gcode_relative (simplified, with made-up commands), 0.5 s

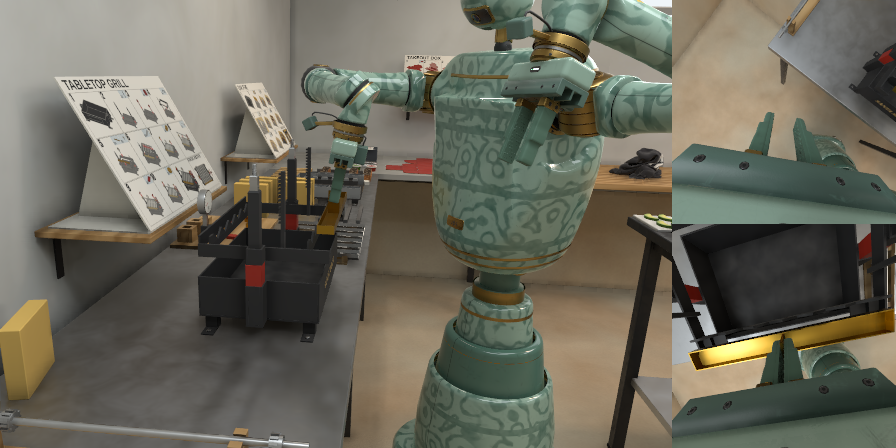R 448 -21 239, 16 -9 -98, -51 -86 0, 4. L 397 431 388, 39 2 -92, -10 -99 -7, 28. Base. Camera 916 980 484, -41 -87 -27, -91 42 3

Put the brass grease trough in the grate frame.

T1 G91 G1 X0.3 Y0.2 Z-1.7 A0.0 B0.0 C0.0 S0.0
